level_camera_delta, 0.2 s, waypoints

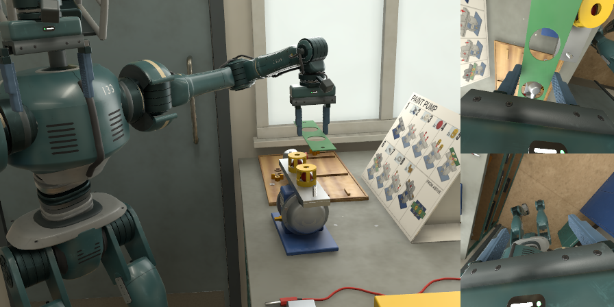R -293 132 748, 0 100 0, -71 0 -70, 110. L 197 340 1193, 0 100 1, -100 0 -3, 57. Base. Camera 558, -2 31 95, 100 6 0

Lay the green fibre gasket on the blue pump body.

R500500500 L481491444499498501494 B500500500
